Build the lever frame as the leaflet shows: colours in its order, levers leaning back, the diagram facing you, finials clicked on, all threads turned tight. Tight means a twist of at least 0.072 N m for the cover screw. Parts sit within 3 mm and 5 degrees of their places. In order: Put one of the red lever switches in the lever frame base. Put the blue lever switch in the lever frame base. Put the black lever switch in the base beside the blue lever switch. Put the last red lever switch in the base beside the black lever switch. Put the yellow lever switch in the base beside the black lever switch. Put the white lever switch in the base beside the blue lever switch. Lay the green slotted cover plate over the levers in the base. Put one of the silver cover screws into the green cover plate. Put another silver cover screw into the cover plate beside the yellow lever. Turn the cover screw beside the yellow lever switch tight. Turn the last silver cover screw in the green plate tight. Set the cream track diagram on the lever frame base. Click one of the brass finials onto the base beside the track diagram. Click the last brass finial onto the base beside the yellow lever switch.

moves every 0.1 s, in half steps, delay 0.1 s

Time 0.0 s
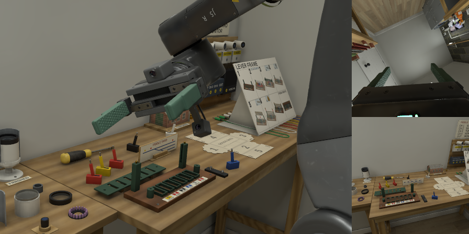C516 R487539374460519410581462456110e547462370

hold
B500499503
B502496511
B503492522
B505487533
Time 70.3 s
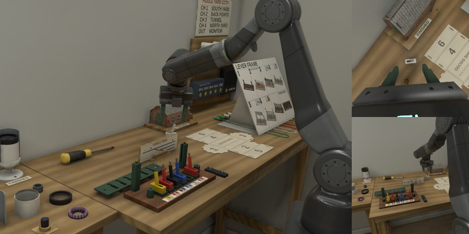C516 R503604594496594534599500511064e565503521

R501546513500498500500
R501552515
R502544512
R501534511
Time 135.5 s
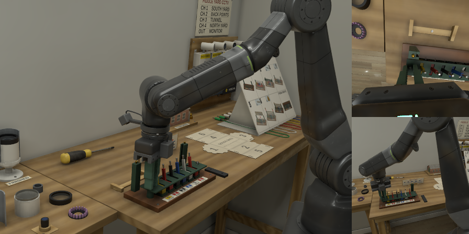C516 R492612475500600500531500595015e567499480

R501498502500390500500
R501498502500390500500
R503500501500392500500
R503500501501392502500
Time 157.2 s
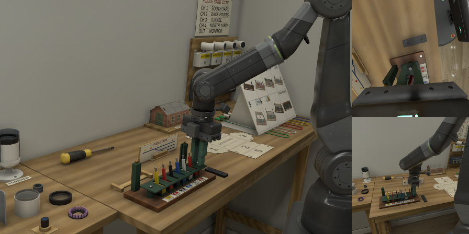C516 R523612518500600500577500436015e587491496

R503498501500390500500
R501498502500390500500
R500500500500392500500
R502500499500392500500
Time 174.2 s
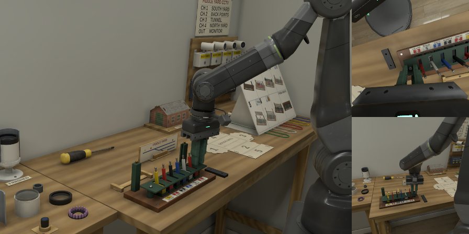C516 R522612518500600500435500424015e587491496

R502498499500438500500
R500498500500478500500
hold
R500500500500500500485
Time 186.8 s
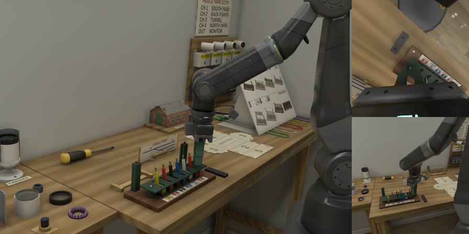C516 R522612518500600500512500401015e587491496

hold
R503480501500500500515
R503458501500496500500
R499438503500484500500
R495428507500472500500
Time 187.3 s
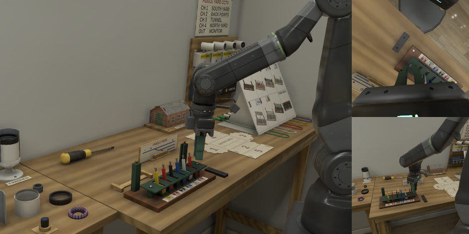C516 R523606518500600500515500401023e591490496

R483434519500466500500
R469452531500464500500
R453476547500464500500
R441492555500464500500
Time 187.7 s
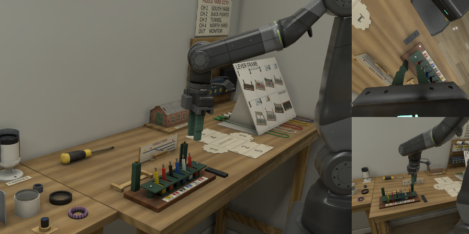C516 R517593523500600500540500409030e595489496

R436500558500464500500
R435504556500464500500
R435508556500464500500
R436510554501464502500
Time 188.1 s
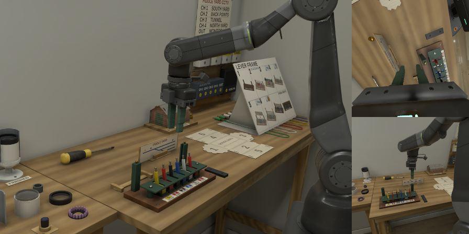C516 R503593536500600499564499423030e580493501

R440516549503466501500
R447522541503470501500
R468530525501482502500
R490534508
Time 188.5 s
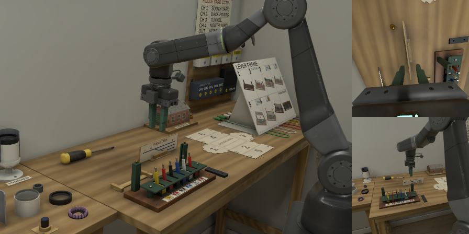C516 R490598546500600500580500441030e566499507

R500526500
R502514499500500500500
hold
hold
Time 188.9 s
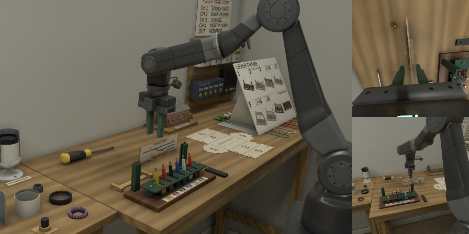C516 R490603546500600500581500442030e563501508

hold
R502500499
R502502499
R502516499
R504532498
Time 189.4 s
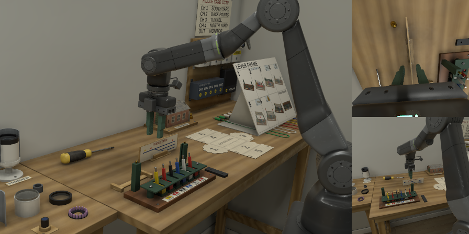C516 R490604546500600500581500441030e562502509

R504538498
R502536499
R502524499
R502514499
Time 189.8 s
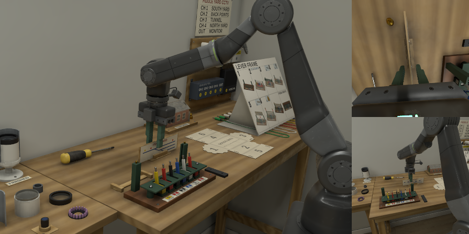C516 R490612546500600500581500441030e559503509

hold
hold
R502498499500500500470
hold
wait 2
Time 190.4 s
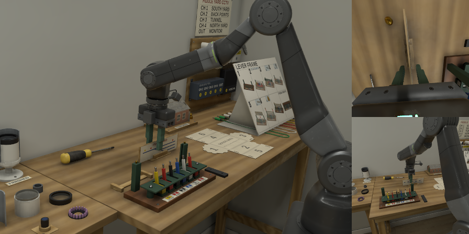C516 R490613546500600500581500441030e558504510

hold
hold
hold
hold
R502480499
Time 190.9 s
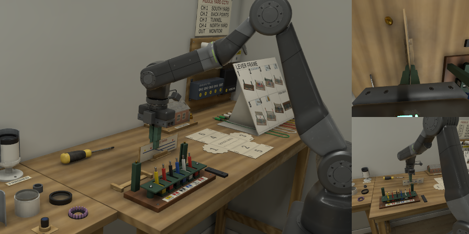C516 R490613546500600500581500441003e558504510

R501460497
R502436487
R505422472
R506428444
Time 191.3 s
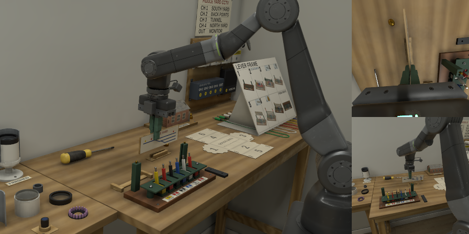C516 R490603544500600500581500441003e562502508

R508448418
R509464404
R510470401
R509476399
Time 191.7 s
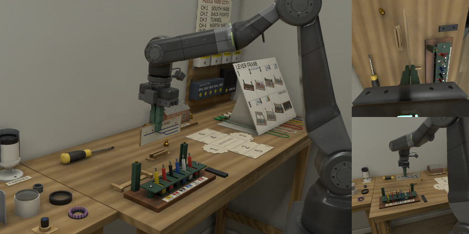C516 R491592526500600500581500442003e571497500

R509480399
R510482406
R509486417
R505498443
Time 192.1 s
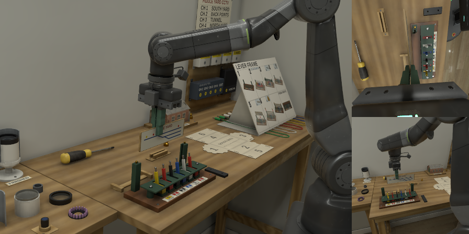C516 R493588505500600500581500441003e577494493

R503512469
R502516487
R503510496
R503504501
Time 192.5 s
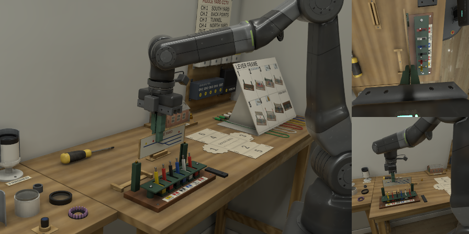C516 R493590498500600500581500441003e577494490

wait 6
R503498501
hold
hold
R503506501
R503514501
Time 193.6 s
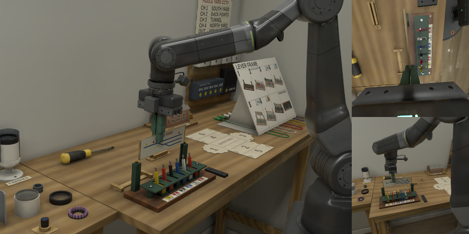C516 R493591498500600500581500441003e577494490

R501514502
R501510502
R503506501
hold
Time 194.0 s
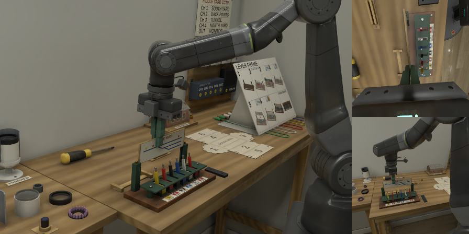C516 R493593499500600500581500442003e576494490

hold
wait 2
R503512501
R503526501
R500534500
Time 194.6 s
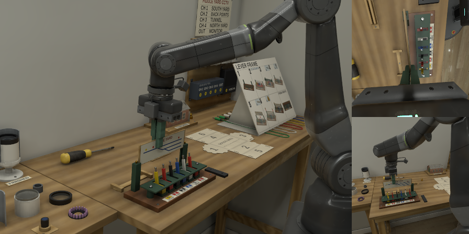C516 R493595499500600500581500441003e575494490

R500536500
R503534501
R503526501
R503518501
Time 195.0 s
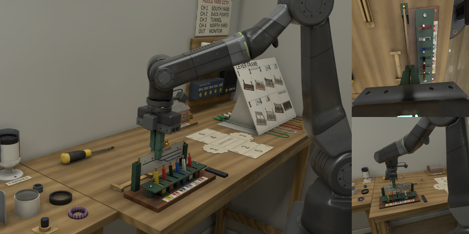C516 R493603498500600500581500441003e572496490

R503510501
R503504501
hold
hold
R503500501500500500513
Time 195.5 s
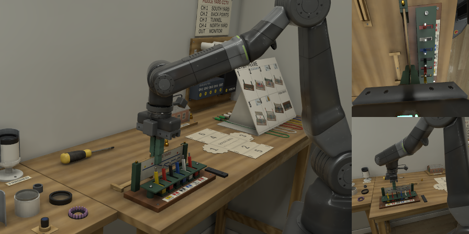C516 R493606499500600500581500441003e570497490

hold
R503498501
hold
hold
hold
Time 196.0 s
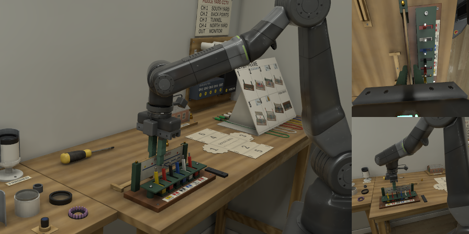C516 R493606499500600500581500441016e570497490

R503480501
R503460505501500502518
R507452526502494504500
R511454553503488505500
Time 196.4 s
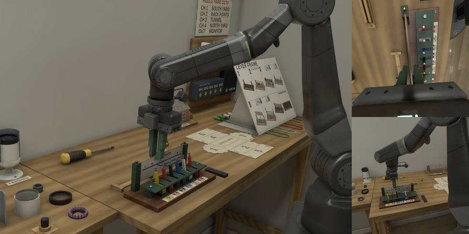C516 R494600500500600501582501442016e573496490

R515470581507480508500
R521488600509476509500
R522496607511474508500
R523494608511474508500
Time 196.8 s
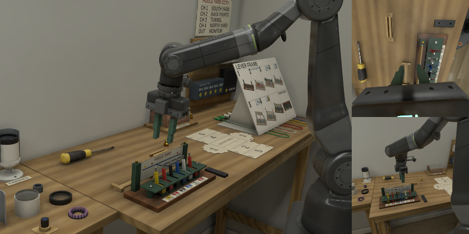C516 R497595518494600505589508456034e579493495

R522494607511474508500
R522496607511474508500
R522496607512474505500
R523496608512474505500
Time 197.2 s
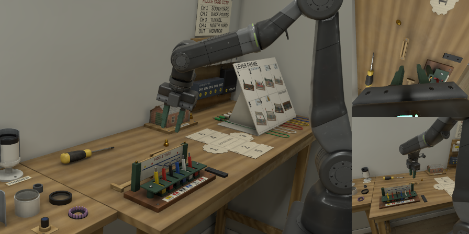C516 R502594542486599510596516475034e583492500

R522498607511474503500
R522498607513474502500
R520498608513474502500
R522498607513474502500
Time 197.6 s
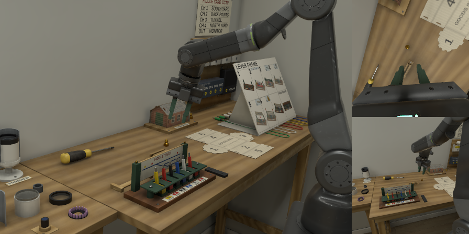C516 R506594566481597515598519497034e583493507

R523498604512476500500
R523500604511476499500
R522500607512474500500
R523500604511474499500
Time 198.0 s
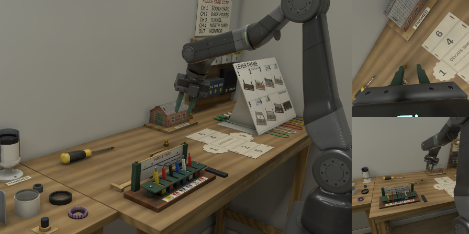C516 R511594589478596519597519517034e581495516

R523500604511476499500
R523502604510476497500
R525502603510476497500
R525502603510476497500
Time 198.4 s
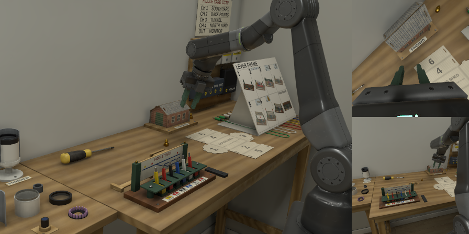C516 R516595613475595521592516537034e578500529

R525502603509474495500
R523502604509474495500
R522504602509476495500
R524504601509476495500
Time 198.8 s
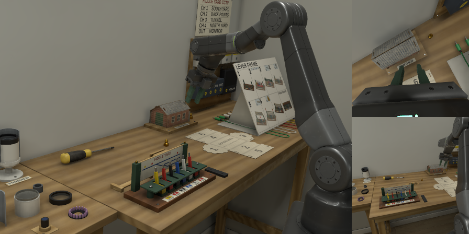C516 R521596637474594521583510555034e575508543

R524504601509476495500
R523508599508476493500
R520522587508476493500
R515534569509478495500
